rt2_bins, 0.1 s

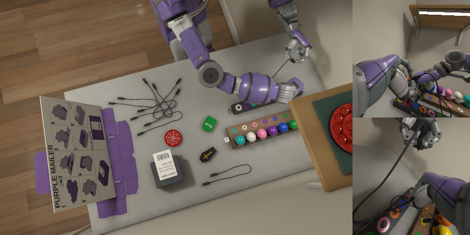R 546 100 73, 8 8 -99, -4 100 7, 0, tips 14 37 125, 16 56 127, 6 45 64, -10 43 56. L 475 154 175, 52 -68 -52, -84 -32 -43, 0, tips 20 -35 107, 24 -54 108, 7 -45 63, -10 -43 56. Base. Camera 560 -536 1181, -18 14 -97, 59 81 1

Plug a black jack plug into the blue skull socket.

0 129 129 127 127 127 128 255 128 128 128 128 128 128 128 128 128 128 128 128 128 128 128 128 128 128 255 128 128 128 128 128 128 128 128 128 128 128 128 128 128 128
